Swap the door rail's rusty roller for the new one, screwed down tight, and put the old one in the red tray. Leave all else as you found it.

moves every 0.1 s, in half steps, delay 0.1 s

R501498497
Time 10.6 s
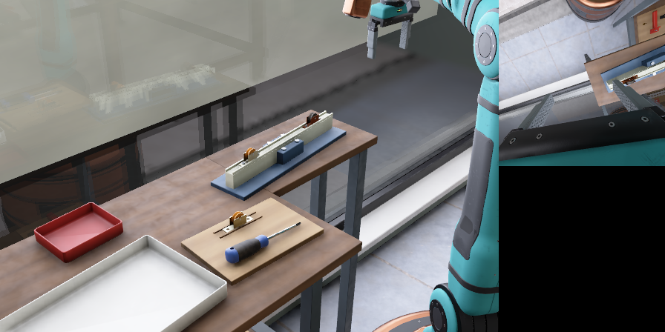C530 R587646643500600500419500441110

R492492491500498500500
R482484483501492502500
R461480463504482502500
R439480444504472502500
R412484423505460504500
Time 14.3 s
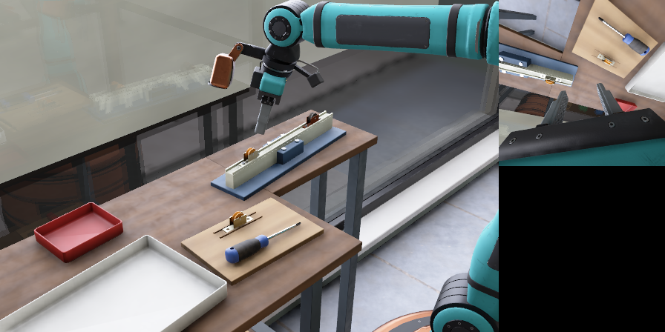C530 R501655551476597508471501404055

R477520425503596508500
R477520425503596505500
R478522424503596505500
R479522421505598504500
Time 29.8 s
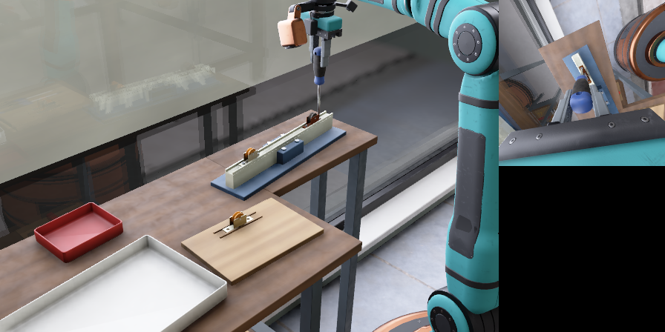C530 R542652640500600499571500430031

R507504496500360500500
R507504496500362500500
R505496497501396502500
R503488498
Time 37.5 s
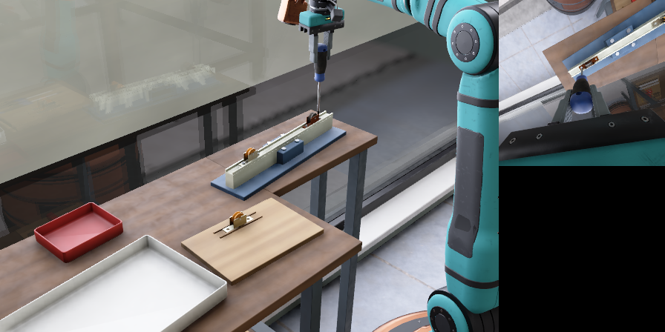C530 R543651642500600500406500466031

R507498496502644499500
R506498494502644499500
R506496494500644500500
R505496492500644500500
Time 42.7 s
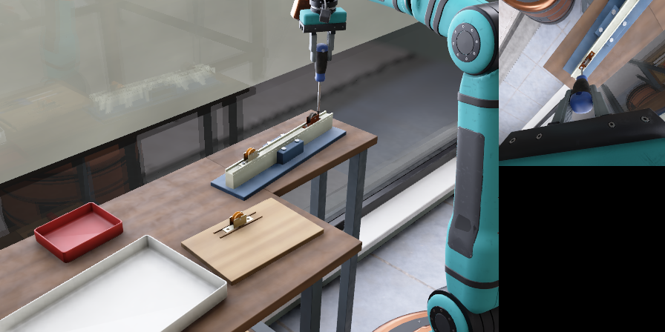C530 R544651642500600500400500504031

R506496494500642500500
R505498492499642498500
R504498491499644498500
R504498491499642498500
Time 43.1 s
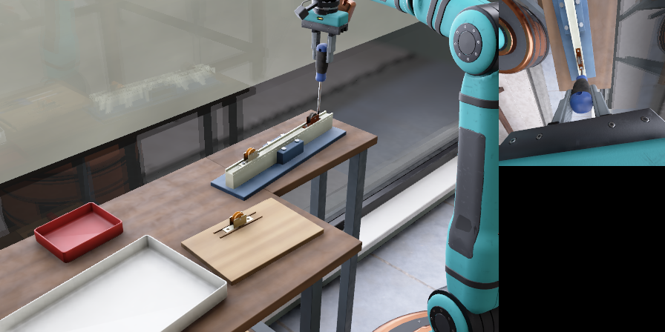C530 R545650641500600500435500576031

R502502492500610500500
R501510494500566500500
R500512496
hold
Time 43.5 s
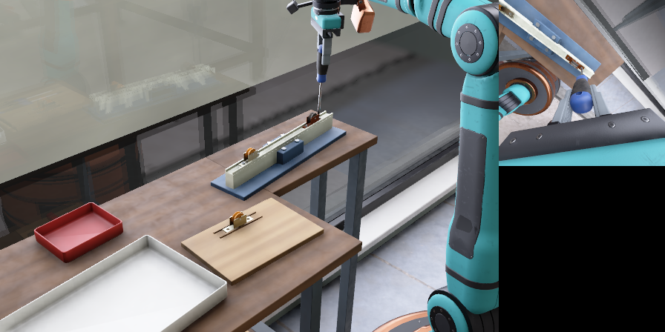C530 R545652640500600500488500599031

hold
hold
R501502502500454500500
R499502503500408500500
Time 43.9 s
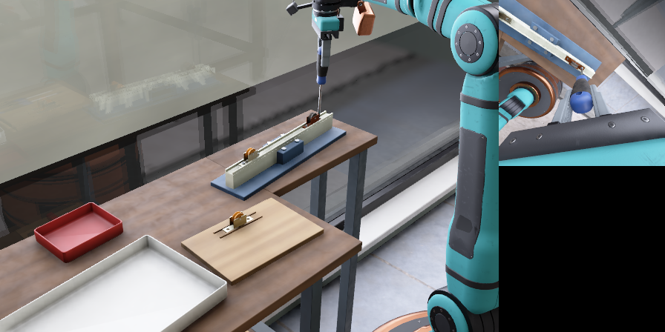C530 R545652640500600500489500599031

R499502506500370500500
R498502504501358502500
R496502505501356502500
R495502503501356502500
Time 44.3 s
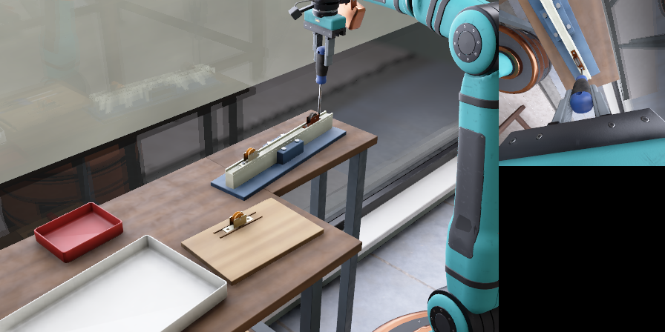C530 R545652641501600499428501569031

R494502501501354502500
R494502501501354502500
R493502500501354502500
R492502498501354502500
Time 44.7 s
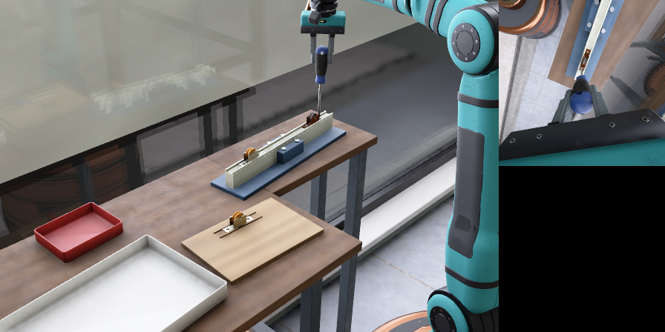C530 R544652642501600500400501493031

R493502497501354502500
R494502494499354503500
R496502493499356503500
R496502493499356503500
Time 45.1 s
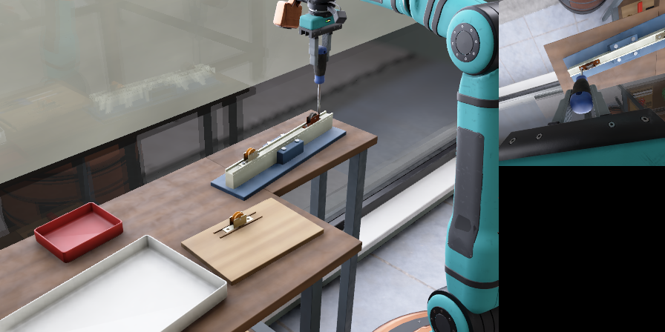C530 R542652641501600500430501428031

R497502492499354503500
R499502491498354501500
R499502491498354501500
R502502492498354501500
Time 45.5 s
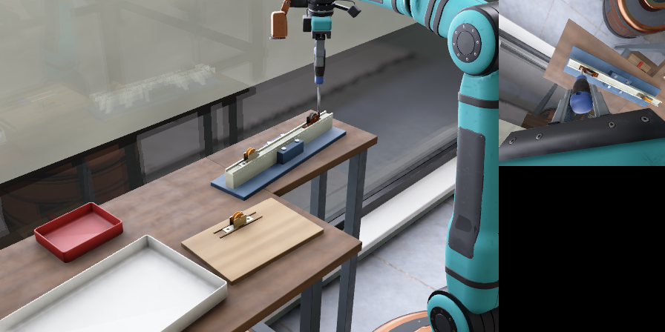C530 R542652640500600500516500401031

R502502492498354501500
R505502492498354501500
R506502494500356500500
R507502496500356500500
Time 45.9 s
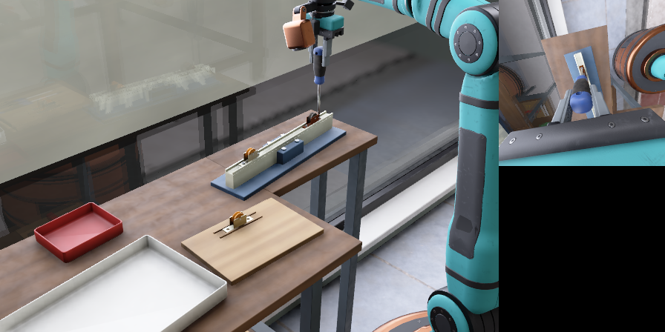C530 R542652639500600500584500446031

R507500496500360500500
R505494497500396500500
R503486498500446500500
R501484497501518502500
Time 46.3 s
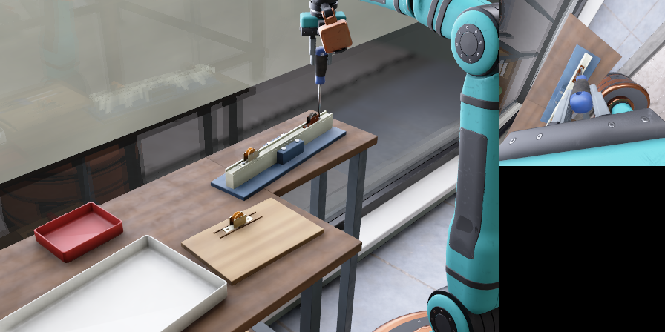C530 R543652639500600500600500509031

R496486498501580502500
R494492499500620500500
R494496501500638500500
R495498503500642500500
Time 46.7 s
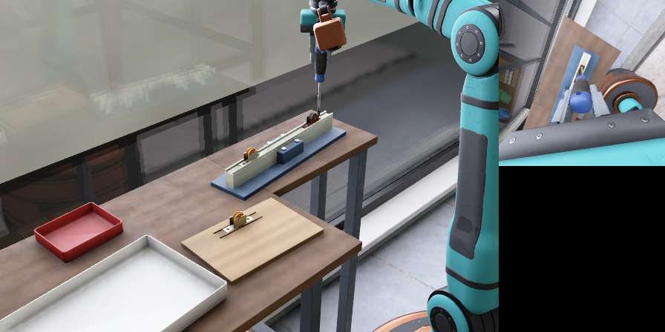C530 R543650639500600500598500481031

R496498505501644502500
R498496504501642502500
R499496506501642502500
R500496504500644500500
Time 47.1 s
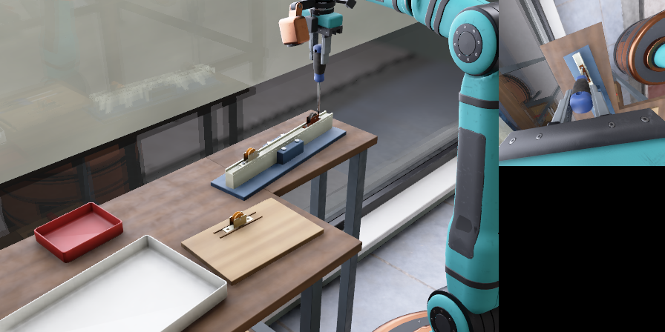C530 R542650640500600500544500410031

R501498506500644500500
R503498505500644500500
R505498504502644499500
R507496503502644499500
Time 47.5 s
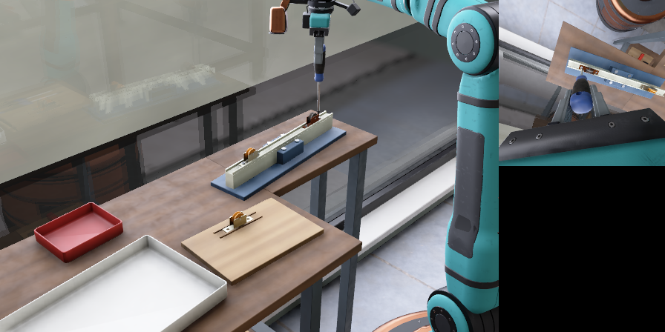C530 R542650641500600499473499404031

R508496502502644499500
R507498500500642500500
R509498499500642500500
R508498497500642500500
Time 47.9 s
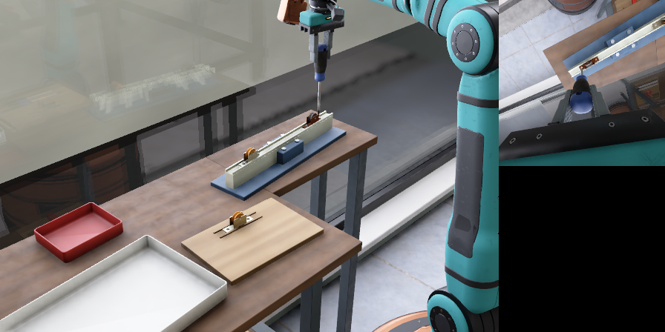C530 R543650642500600500410500455031

R507496496502644499500
R506496494502644499500
R505496492500644500500
R505498492500644500500
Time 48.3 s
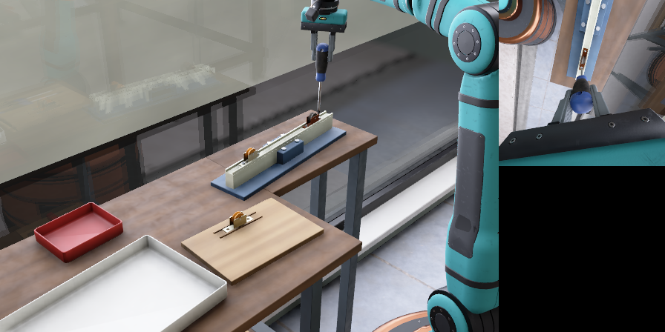C530 R544650642500600500411500545031

R505498492499644498500
R504498491499640498500
R502504492499606498500
R501510494500558500500
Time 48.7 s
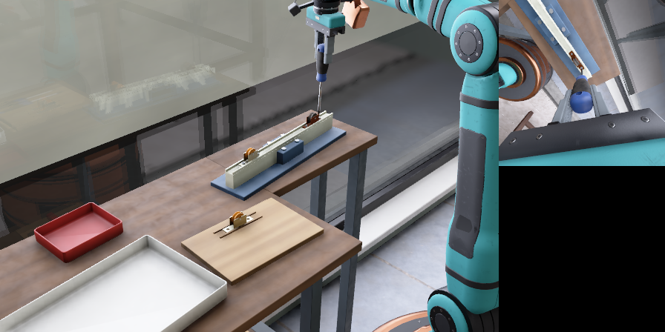C530 R545650641500600500463500593031

R499512498500486500500
R499508503500424500500
R499502506500382500500
R499502506500364500500
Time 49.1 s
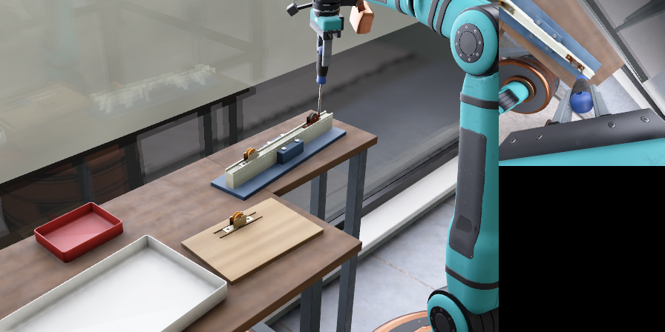C530 R545652641500600500464500593031

R496502505501356502500
R495502503501354502500
R494502501501354502500
R494502501501356502500
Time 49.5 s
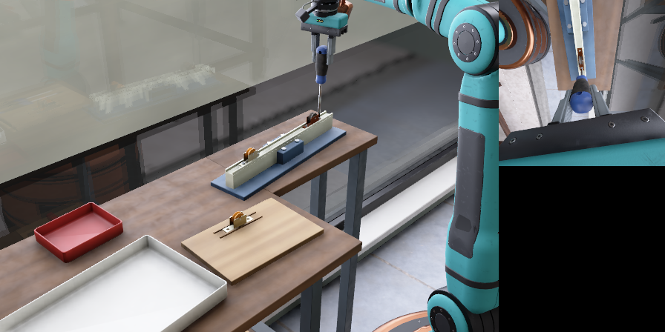C530 R544652642500600500412501547031

R493502500501356502500
R492502498501356502500
R493502497501354502500
R494502494501354502500
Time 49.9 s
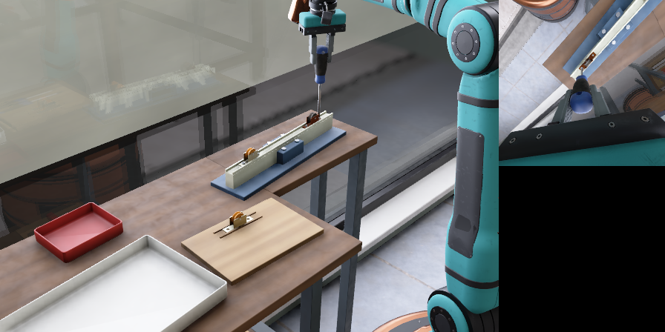C530 R543652642501600500410501457031

R494502494499354503500
R496502493500356500500
R496502493498356501500
R499502491498356501500
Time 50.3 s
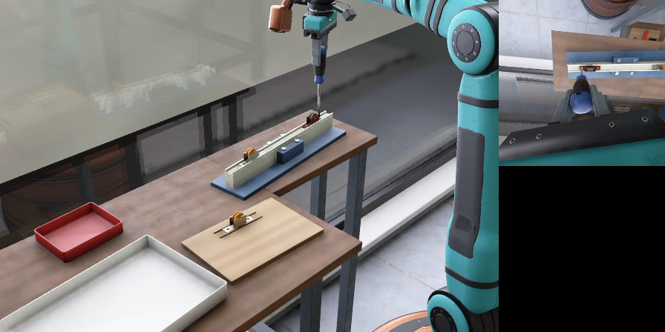C530 R542652641501600500471500404031

R502502492499354503500
R502502492499354503500
R502502492500354500500
R503502493500356500500
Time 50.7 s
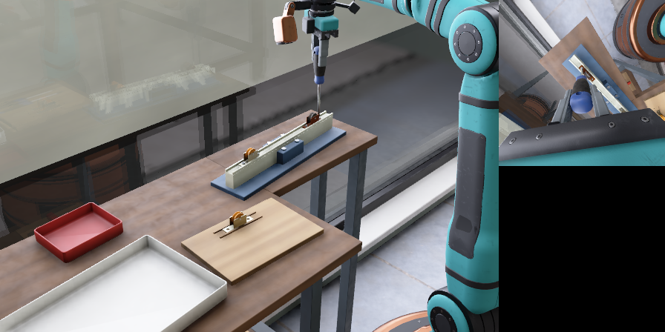C530 R542652640500600500551500414031

R506502494500356500500
R507502496500356500500
R507502496500356500500
R505502497500388500500
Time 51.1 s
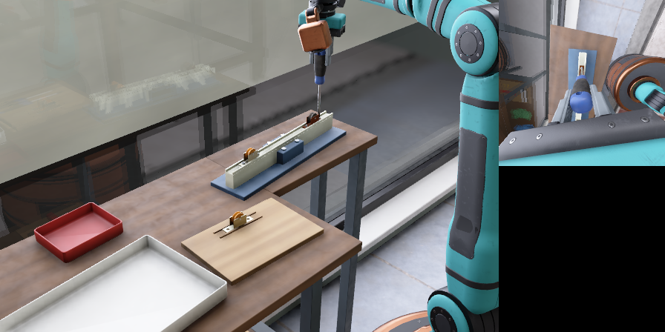C530 R543652639500600500598500479031

R503502498500432500500
hold
hold
hold
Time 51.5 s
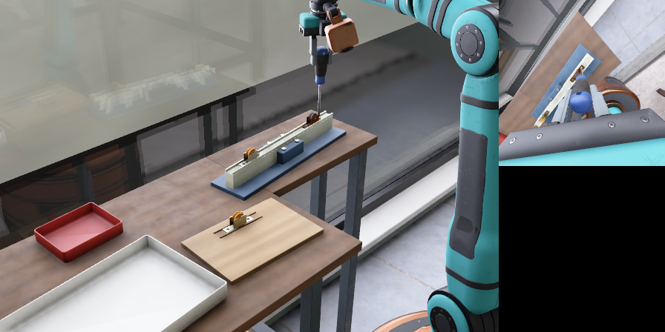C530 R543652639501600499598500519031

hold
R501494497
R501486497501508502500
R499484498501546502500
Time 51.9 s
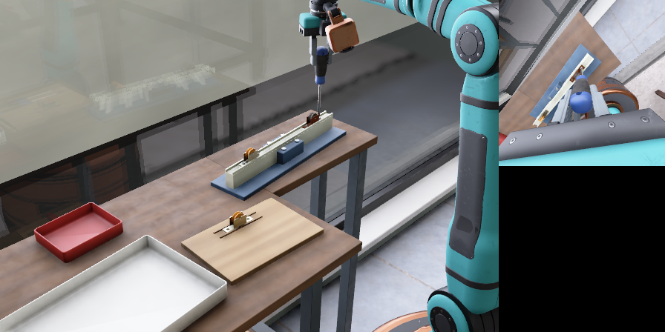C530 R543651639501600499598500518031

R496486498501590502500
R496492500500624500500
R494496501500638500500
R495498503500642500500
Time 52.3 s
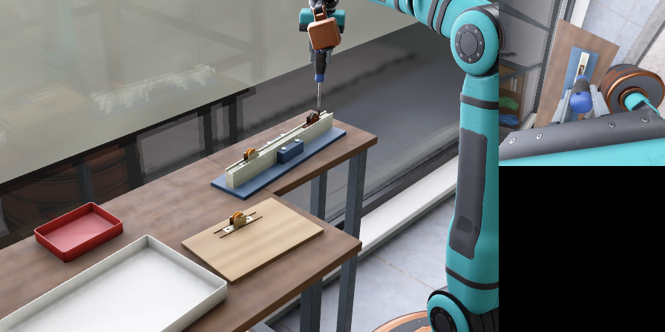C530 R543650639500600500591500460031

R495498503501642502500
R498498504501644502500
R499496506501644502500
R501496506500644500500
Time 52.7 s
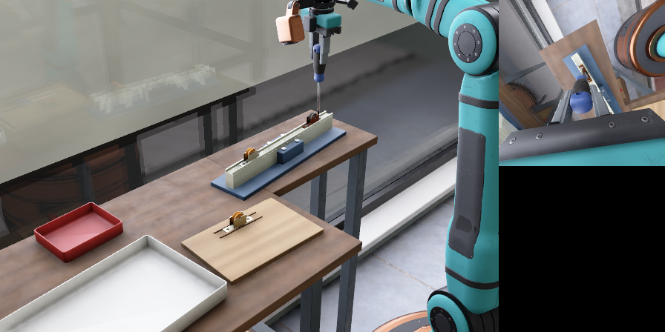C530 R542650640500600500532500405031

R501496506500644500500
R503498505500642500500
R505498504502642499500
R507498503502644499500
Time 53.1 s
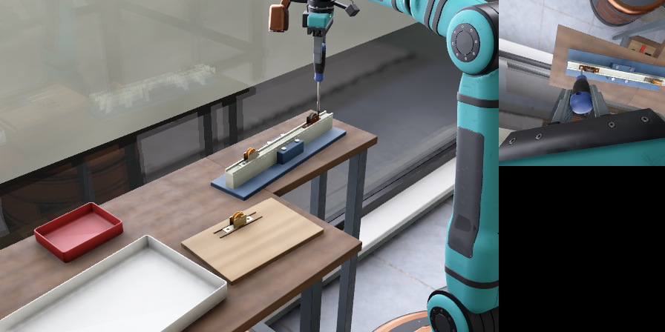C530 R542650641500600499452499412031

R508496502502644499500
R507496500500644500500
R508496497500644500500
R508498497500644500500
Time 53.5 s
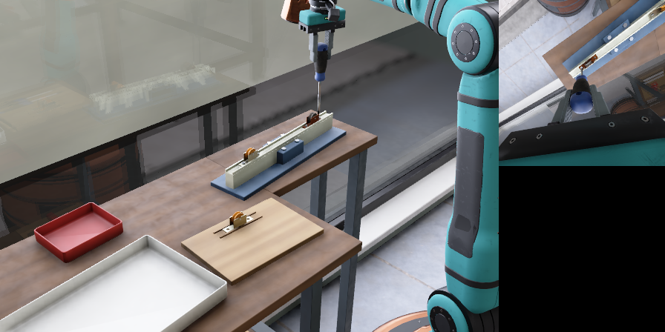C530 R543650642500600500403500477031

R508498495502644499500
R508498495502642499500
R505496492500642500500
R505496492500642500500
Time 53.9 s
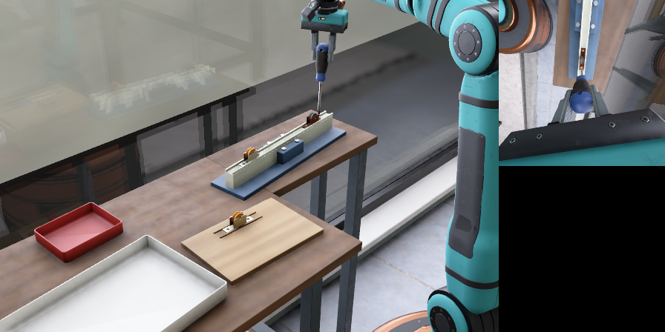C530 R545650641500600500417499556031

R502496492499644498500
R502498492499638498500
R500504493500602500500
R501512494500552500500
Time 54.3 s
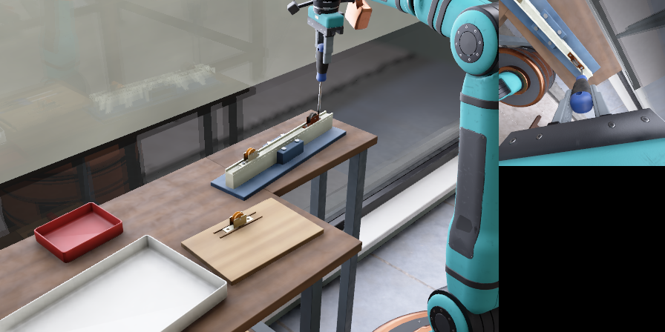C530 R545650640500600500480500598031

R502512499500480500500
R501508502500420500500
R499502506500378500500
R496502505500362500500
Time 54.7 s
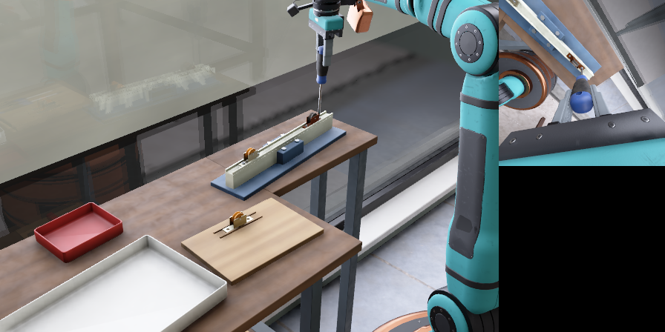C530 R545652641500600500453500588031

R496502505500356500500
R495502503501356502500
R494502501501356502500
R493502500501356502500
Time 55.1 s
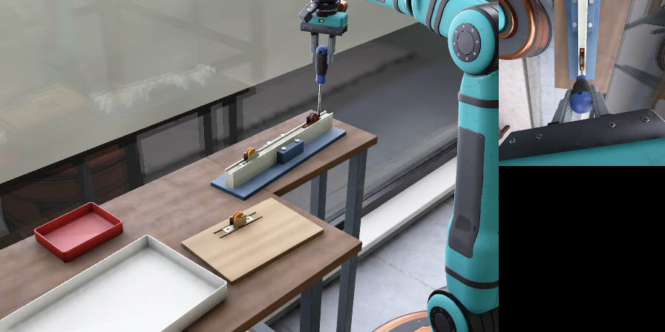C530 R544652642500600500403500526031

R493502500500354500500
R493502497501354502500
R493502497501354502500
R495502496499356503500
